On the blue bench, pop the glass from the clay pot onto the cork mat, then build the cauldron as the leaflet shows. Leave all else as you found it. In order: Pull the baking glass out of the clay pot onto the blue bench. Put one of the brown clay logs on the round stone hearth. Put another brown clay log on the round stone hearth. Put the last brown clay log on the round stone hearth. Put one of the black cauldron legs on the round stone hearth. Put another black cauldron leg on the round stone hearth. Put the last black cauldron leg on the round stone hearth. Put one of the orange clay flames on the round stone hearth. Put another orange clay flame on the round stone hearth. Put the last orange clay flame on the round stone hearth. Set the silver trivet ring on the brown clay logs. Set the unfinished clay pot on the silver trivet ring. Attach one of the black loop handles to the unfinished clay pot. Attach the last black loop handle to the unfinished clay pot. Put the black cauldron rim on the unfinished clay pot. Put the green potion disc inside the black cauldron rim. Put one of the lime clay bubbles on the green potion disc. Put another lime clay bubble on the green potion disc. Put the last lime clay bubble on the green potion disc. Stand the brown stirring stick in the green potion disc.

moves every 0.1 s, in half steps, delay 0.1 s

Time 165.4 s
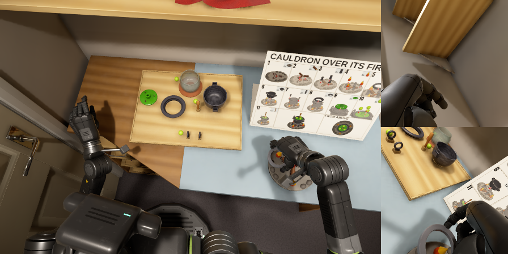C568 R568712300499600500461499592045t516506624i515586625m506545563r490542556l478542551e585692207 L399694346475524594509597477022t515479624i515428625m507457574r490460566l478461560e377756245

R557512486
R537514492
R514510496
R502502499
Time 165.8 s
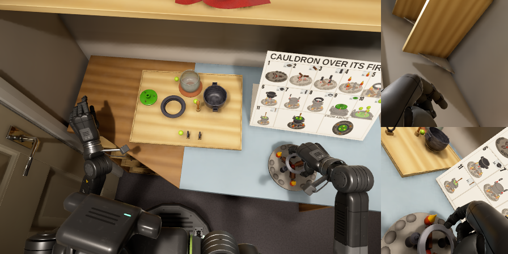C568 R579715297499600500462500592045t516506624i515586625m506545563r490542556l478542551e584694204 L399694346475524594509597477022t515479624i515428625m507457574r490460566l478461560e377756245

R498498501
hold
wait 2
R497498502
R495496503
